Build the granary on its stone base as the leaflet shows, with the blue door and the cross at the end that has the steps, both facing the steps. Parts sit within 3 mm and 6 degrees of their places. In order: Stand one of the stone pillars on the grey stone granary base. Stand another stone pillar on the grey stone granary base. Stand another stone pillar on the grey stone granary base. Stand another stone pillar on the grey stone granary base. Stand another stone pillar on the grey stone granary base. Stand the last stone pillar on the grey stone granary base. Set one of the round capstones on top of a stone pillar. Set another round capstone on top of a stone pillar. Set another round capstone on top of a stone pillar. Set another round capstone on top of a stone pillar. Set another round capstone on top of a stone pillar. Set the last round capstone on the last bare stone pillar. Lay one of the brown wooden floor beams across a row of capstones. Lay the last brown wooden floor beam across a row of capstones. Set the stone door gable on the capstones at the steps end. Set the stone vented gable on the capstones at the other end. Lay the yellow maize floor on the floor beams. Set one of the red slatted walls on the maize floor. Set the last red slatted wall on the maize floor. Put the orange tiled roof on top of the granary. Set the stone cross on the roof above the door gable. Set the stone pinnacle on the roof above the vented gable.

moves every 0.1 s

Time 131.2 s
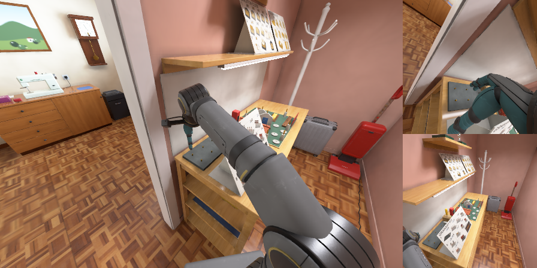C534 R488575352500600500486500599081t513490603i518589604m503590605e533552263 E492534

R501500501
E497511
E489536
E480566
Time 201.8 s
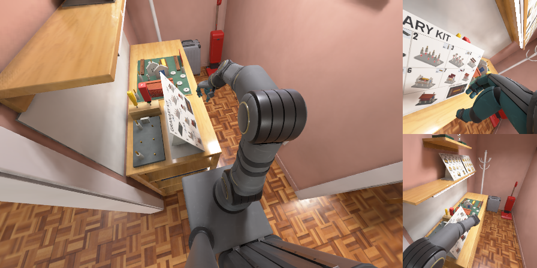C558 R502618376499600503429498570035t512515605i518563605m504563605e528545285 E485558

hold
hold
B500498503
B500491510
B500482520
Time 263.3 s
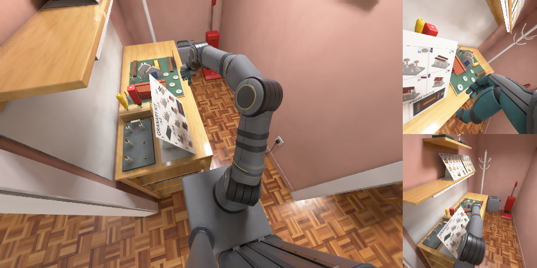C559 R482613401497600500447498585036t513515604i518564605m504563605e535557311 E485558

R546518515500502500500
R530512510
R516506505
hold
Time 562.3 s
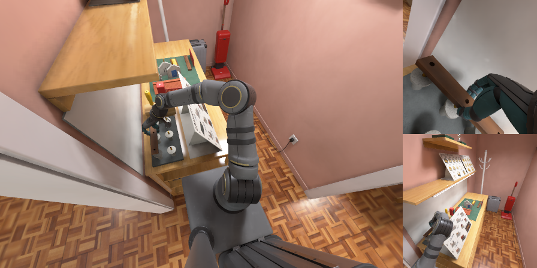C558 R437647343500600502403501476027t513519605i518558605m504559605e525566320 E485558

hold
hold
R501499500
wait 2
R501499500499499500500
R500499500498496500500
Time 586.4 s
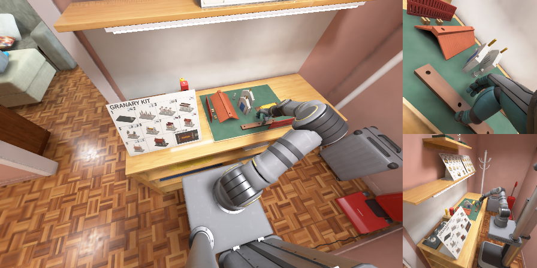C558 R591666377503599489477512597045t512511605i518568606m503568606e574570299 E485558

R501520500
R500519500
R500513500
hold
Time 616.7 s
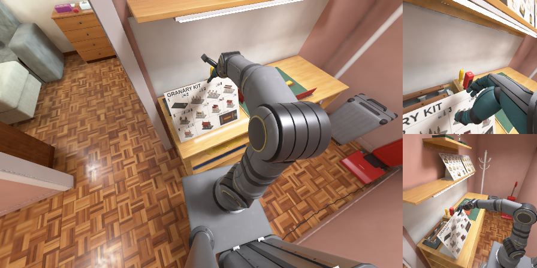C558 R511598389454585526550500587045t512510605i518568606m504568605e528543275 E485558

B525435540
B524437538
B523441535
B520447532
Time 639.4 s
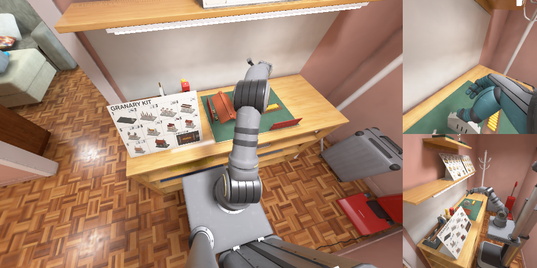C559 R577625423474583549589500546033t512516604i517562605m503562605e534564318 E485558

R512534503500498500500
R506525502
R502517500
R500510500
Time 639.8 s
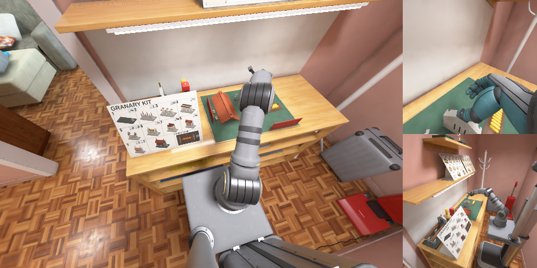C559 R580635423474583549588500548033t512516604i517562605m503562605e539568321 E485558

R500505500
hold
R500501500
hold
hold
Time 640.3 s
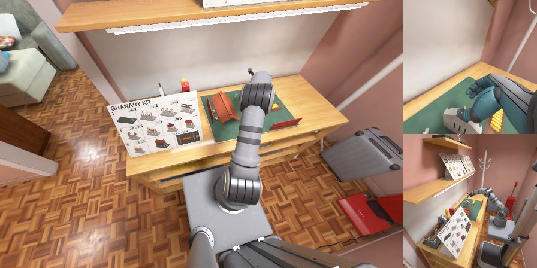C559 R580636423474583549588500548033t512516604i517562605m503562605e539568321 E485558

hold
R501511500
R502522500
R502534500500501501500
R502538500
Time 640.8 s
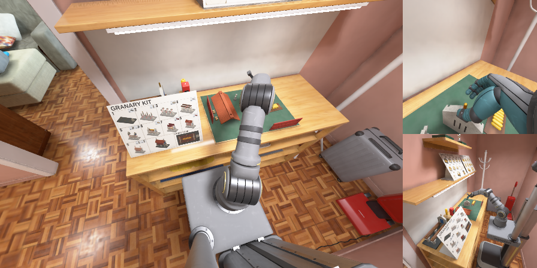C559 R581642423473583549588500548033t512516604i517562605m503562605e540570322 E485558

R501536500
R501530499501500500500
R500520499
hold
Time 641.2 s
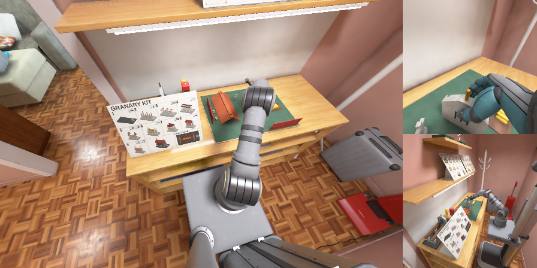C559 R581651423473583549588500547033t512516604i517562605m503562605e543575324 E485558

hold
hold
hold
Rt500503500i500497500m500497500
Rt500506500i500495500m500495500
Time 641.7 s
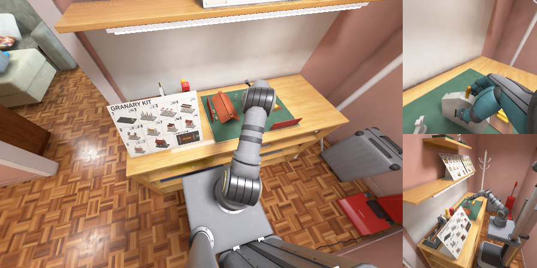C559 R581653423473583550588500547032t512517604i517562605m503562605e543575325 E485558

Rm500495500
Rt500505500i500495500m500495500
Rt500504500i500495500m500495500
Rt500504500i500495500m500495500
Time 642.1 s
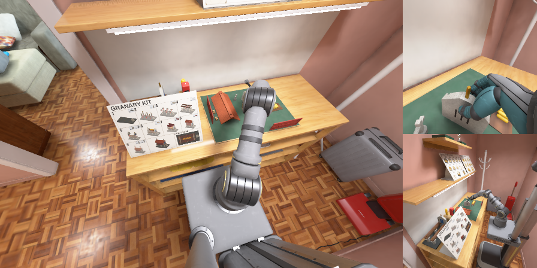C559 R581653423473583550588500547021t512522604i517556605m503556605e543575325 E485558

Rt500504500i500495500m500495500
Rt500504500i500494500m500494500
Rt500503499i500498499m500499499
Rt501509497i500495498m500498498
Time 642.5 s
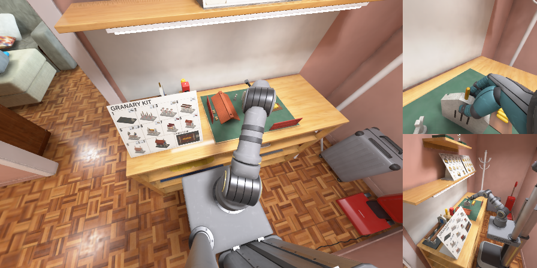C559 R581653423473583550588500547015t512524605i517552606m503552606e543575325 E485558

Rt502515495i500493497m501497498
Rt502515495i500491497m501495498
R500498500i500490497
R500489500m500494498
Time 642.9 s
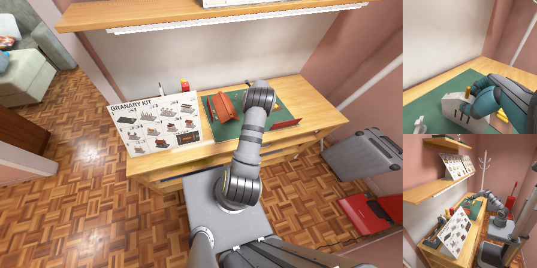C559 R581653423473583550588500547013t513526604i518552605m504553605e543575325 E485558

R500477500
R500460500
R499446498500499500500
R498436494500498500500
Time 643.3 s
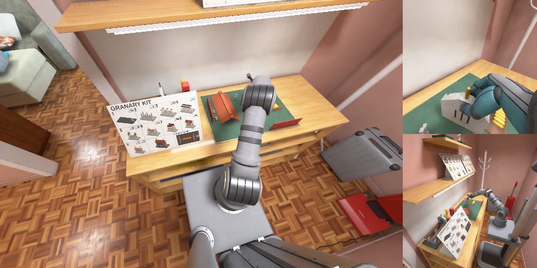C559 R581641423473583549588500548013t512526604i518551605m504552605e541571322 E485558

R495432489
R492432483500497500500
R489433478500497500500
R486435472500497500500
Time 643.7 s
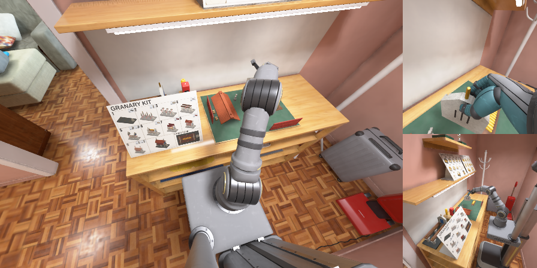C559 R579623419472583549587500550013t512526604i518551605m504552605e537561314 E485558

R483438467499496500500
R480442463499496500500
R479444460499496500500
R478446458500497500500
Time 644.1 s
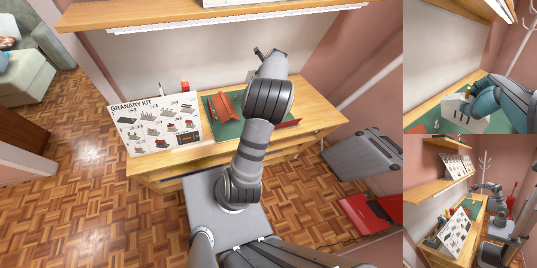C559 R572602407470583547584500554013t512526604i518551605m504552605e533550300 E485558

R478447457500497500500
R478448458500497500500
R479449459499497500500
R481454463499497500500
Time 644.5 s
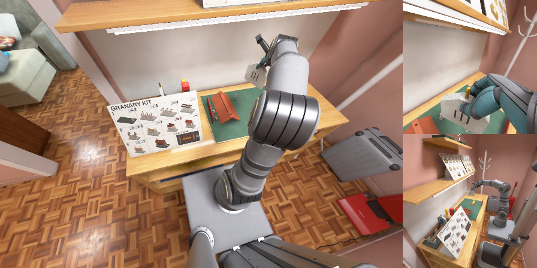C559 R565586393469583547583500556013t512526604i518551605m504552605e532544283 E485558

R484461469
R489474479
R494485489
hold
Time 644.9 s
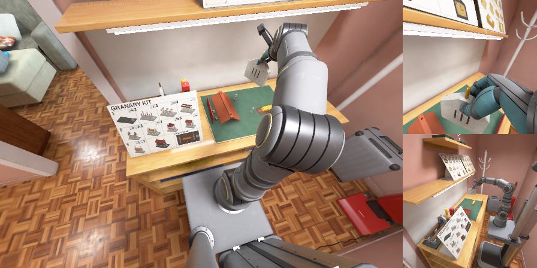C558 R562578387468583546582500557013t512526604i518551605m504552605e533543274 E485558

hold
hold
hold
B500502500
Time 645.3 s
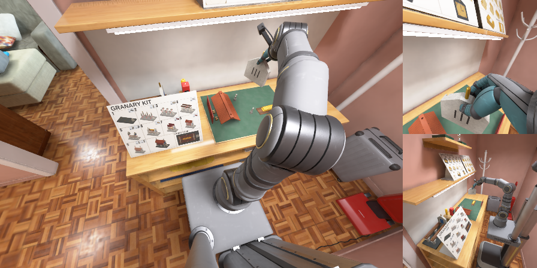C559 R562578387468583546582500557013t512526604i518551605m504552605e533543273 E485558

Rt503514496 B500509500
B500519500
B500529500
B500539499
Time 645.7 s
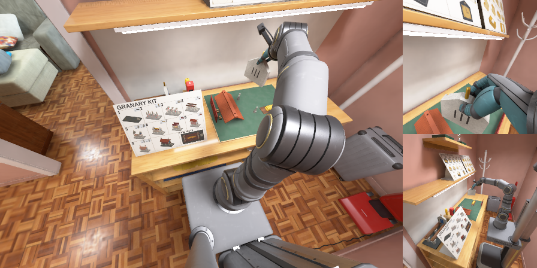C559 R561578387468583546582500557013t513526604i518551605m504552605e535543274 E485558

B500547499
B500555499
B500561499
B500566499
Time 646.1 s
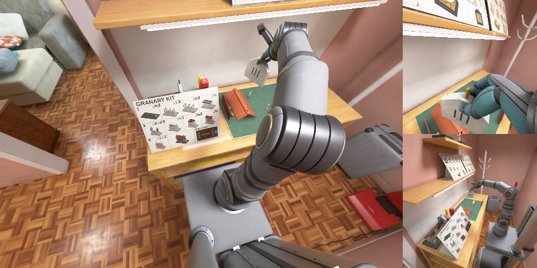C559 R561578387468583546582500557013t513526604i518551605m504552605e536543274 E485558

B500569499
B500571499
B500571499
B500570499
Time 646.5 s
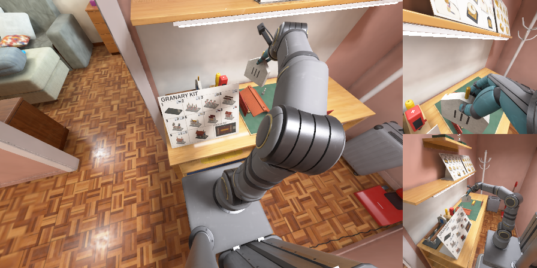C558 R562578387468583546582500557013t513526604i518551605m504552605e537543274 E485558

B500567499
B500563499
B500557499
B500550499
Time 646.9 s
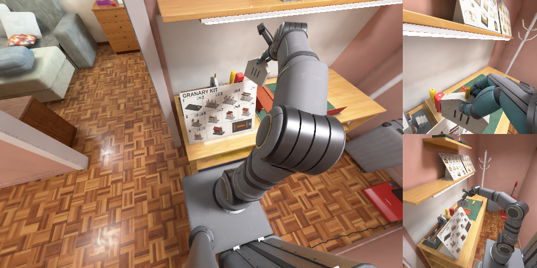C558 R562578387468583546582500557013t513526604i518551605m504552605e536543274 E485558

B500542500
B500533500
B500522500
B500512499
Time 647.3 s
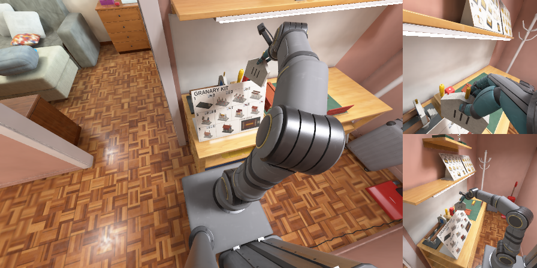C558 R562577387468583546582500557013t513526604i518551605m504552605e535543274 E485558

hold
hold
hold
hold
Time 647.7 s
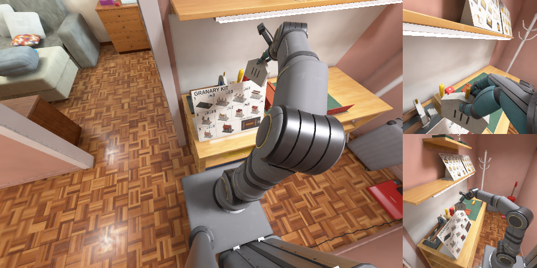C559 R562578387468583546582500557013t513526604i518551605m504552605e533543273 E485558

hold
R489495510500501500500
R478492521501502500500
R465488533501503501500
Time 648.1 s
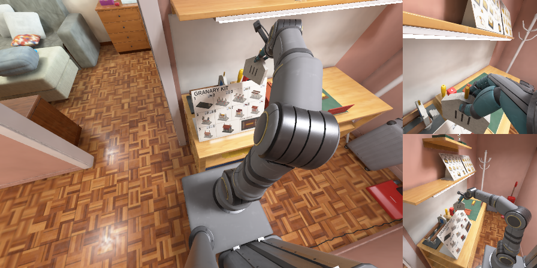C558 R558576390469583546583500556013t513526604i518551605m504552605e533543275 E485558

R457487539502504501500
R451489542503503502500
R448493541504502502500
R446501537506499504500
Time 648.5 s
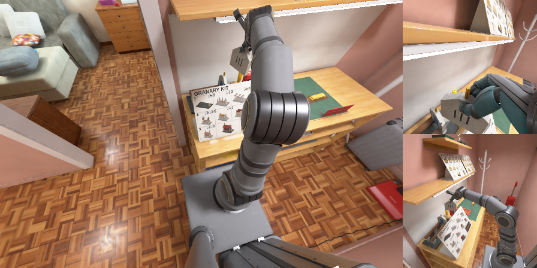C559 R543574403469581549584500554013t513526604i518551605m504552605e529545285 E485558

R445510532508496505500
R445521524510493506500
R447531517510491506500
R448539512509493506500
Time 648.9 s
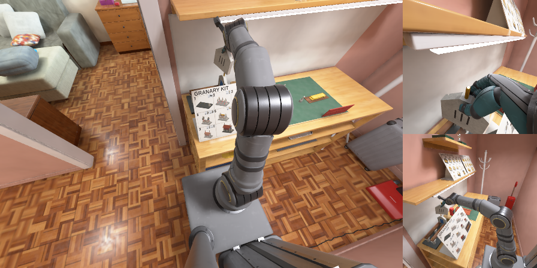C559 R527579411462575554581499558013t513526604i518551605m504552605e526546290 E485558

R450543510506497504500
R451545511502503502500
R451546512499508499500
R451545514496513497500
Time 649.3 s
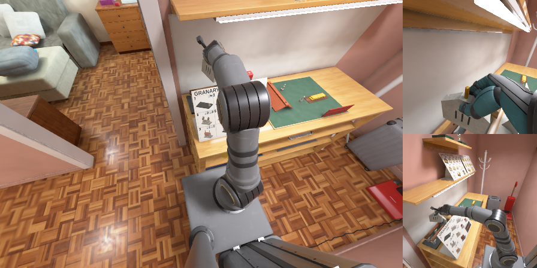C559 R509595415461572557582500557013t513526604i518551605m504552605e519548294 E485558

R451544515493517496500
R453544515492519496500
R454545515491519496500
R458547514491518496500
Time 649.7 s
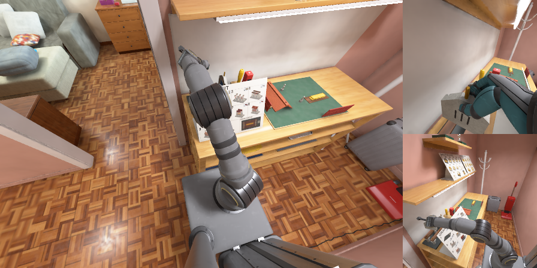C559 R495610420476579557592500539013t513526604i518551605m504552605e505559305 E485558

R464546512492516497500
R474542508494511498500
R485535504497507499500
R493525502
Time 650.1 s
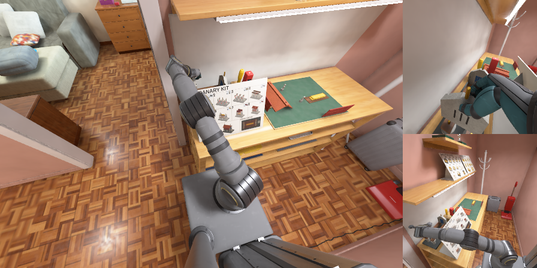C559 R487624422485583554596500527013t513526604i518551605m504552605e497574314 E485558

R498516500
R500508500
hold
R501501500
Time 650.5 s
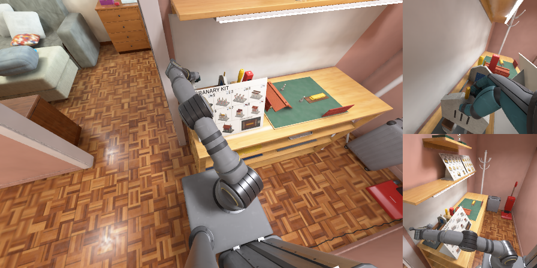C559 R486627423485583554596500527013t513526604i518551605m504552605e496576315 E485558

hold
hold
hold
hold
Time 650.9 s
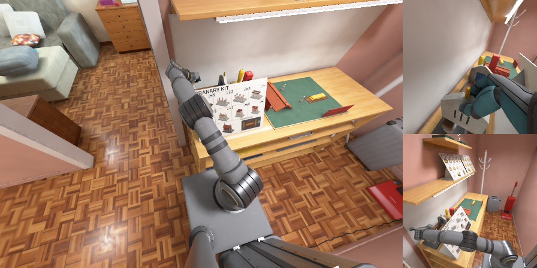C559 R486627423485583554596500527013t513526604i518551605m504552605e496576316 E485558

hold
hold
R502497498
hold
hold
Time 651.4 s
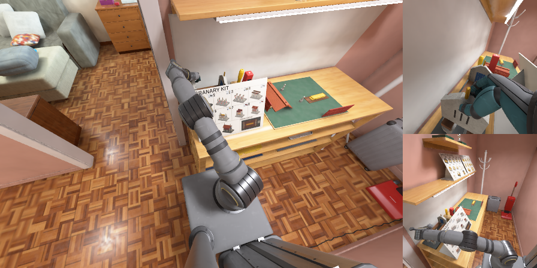C559 R486627422485583554596500527013t513526604i518551605m504552605e496576315 E485558

Rt504514495i499490496
hold
hold
R501499499
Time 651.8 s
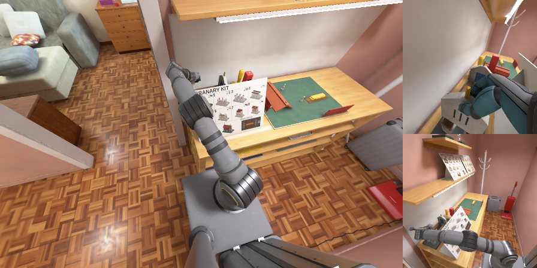C559 R486627422485583554596500527013t514526604i518551605m504551605e496576315 E485558

R501499498500501501500
R501500498
R502501498t501515496
R502502499
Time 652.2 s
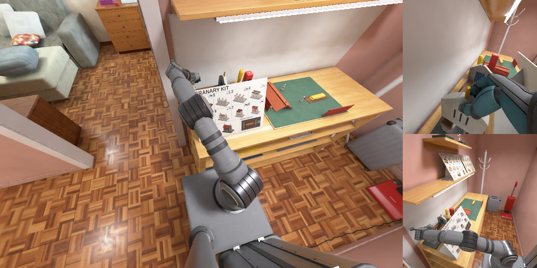C559 R487628422485583554597500526013t514526604i518551605m504551605e496576315 E485558

R501503499
R501503500
R501503500
R501503500
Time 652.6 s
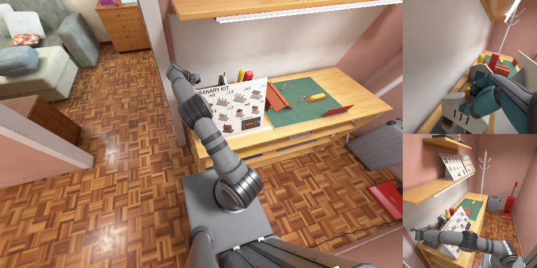C559 R487629422485583554597500526013t514526605i518551605m504551605e495576315 E485558

R501503499
R501503499
R501503499
R501503500
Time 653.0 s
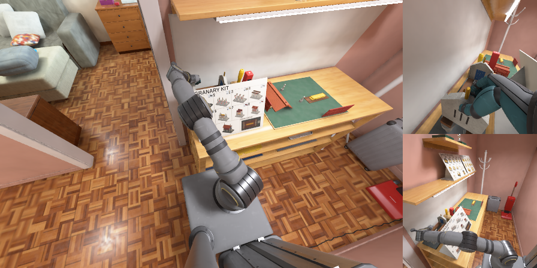C559 R487631422485583554597500526013t513526605i518551605m504552605e495577315 E485558

R501504500
R501503500
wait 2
R501498500
hold
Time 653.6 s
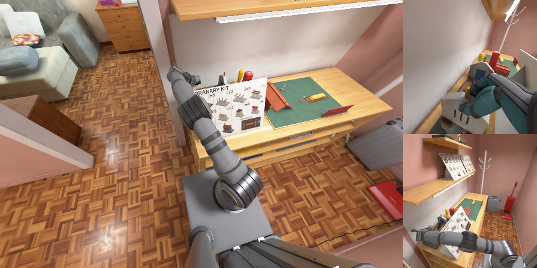C559 R487632422485583554596500526013t514526605i518551605m504552605e495577316 E485558

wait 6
Rt501514495i499491497m500496498
R501501500t500507498i499496499m500498499
R500502499t500499500i501500500m501500500
R500503499i501501500m500501500
Rt500498500i500502500m500502500
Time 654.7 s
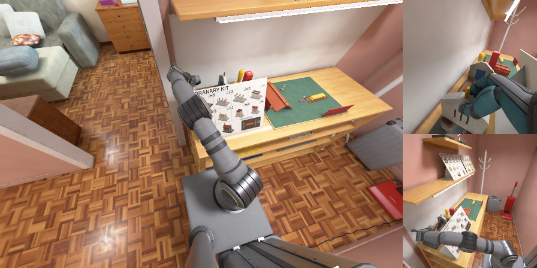C559 R487632422485583554597500526016t514524605i518553605m504553605e495577316 E485558

Rt500498500i500502500m500502500
Rt500497500i500503500m500503500
Rt500492500i500509500m500509500
Rt500488500i500513500m500513500
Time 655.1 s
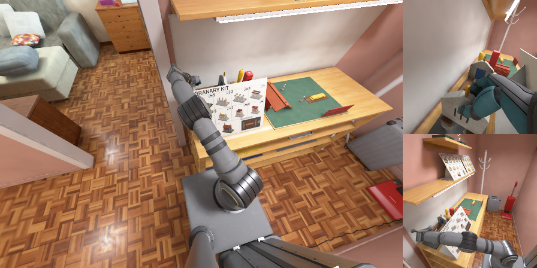C559 R487632422485583554597500526021t513522605i518555605m504555605e495577316 E485558

hold
Rt499493500m500507500
hold
hold
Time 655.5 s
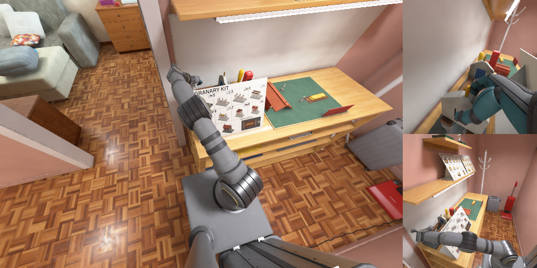C559 R487632422485583554597500526045t513510605i518568605m504568605e495577316 E485558

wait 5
R501499500
R501493500
R501483500
R501468500
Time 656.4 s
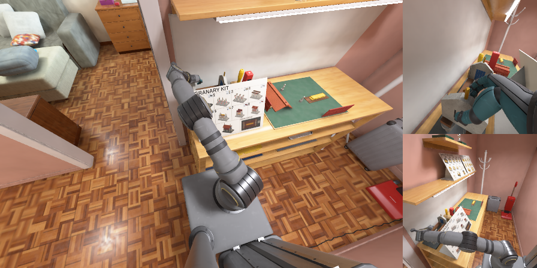C559 R487630422485583554597500526045t513510605i518568605m504568605e495577315 E485558

R501455500
R511450498498495500500
R525453495496489499500
R538462492493483498500
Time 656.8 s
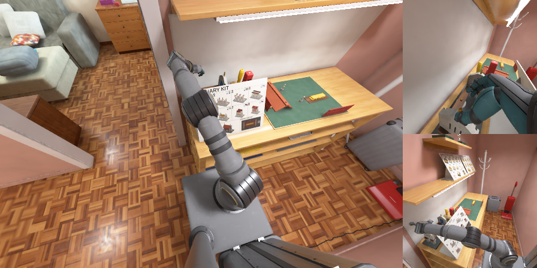C559 R489617421483584552595501530045t513510605i518568605m504568605e499570313 E485558

R544470490492479498500
R545477490492478497500
R544481491493477497500
R542484491493478496500
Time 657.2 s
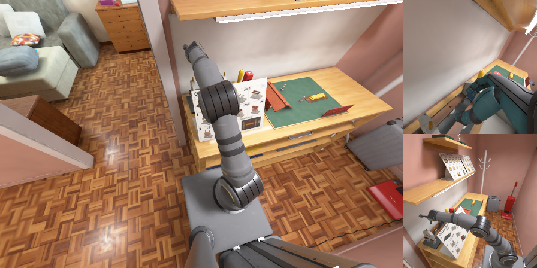C559 R502608418475588540586501551045t513510605i518568605m504568605e510559308 E485558

R541485491493478496500
R541486491493478496500
R542486491493477495500
R543485491493478495500
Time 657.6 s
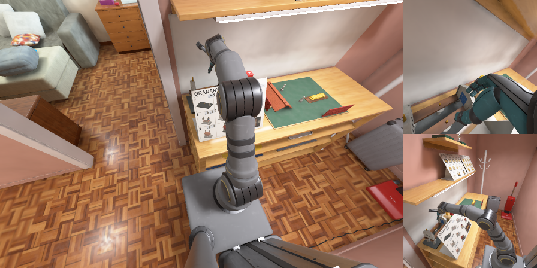C559 R517604414471592525569502572045t513510605i518568605m504568605e520554305 E485558

R544485490494478494500
R544485490495480495500
R542486490496482495500
R533488493497487497500
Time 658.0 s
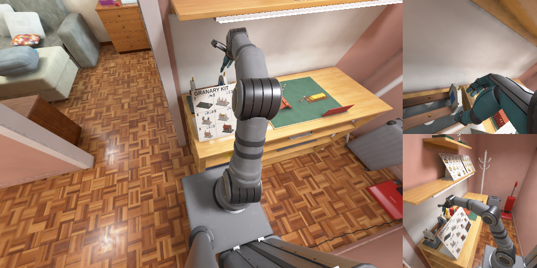C559 R529600411472595514554503584045t513510605i518568605m504568605e528552303 E485558

R520493496498492498500
hold
R503499500
hold
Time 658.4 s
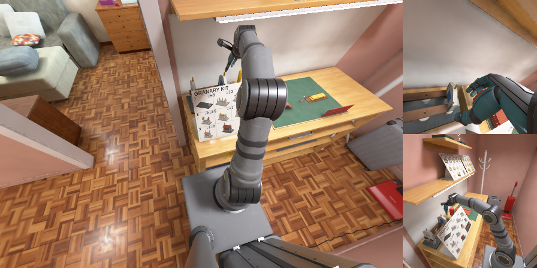C559 R534598410473596511548504588045t513510605i518568605m504568605e531551302 E485558

hold
hold
B500495500
B500488500
B500479500
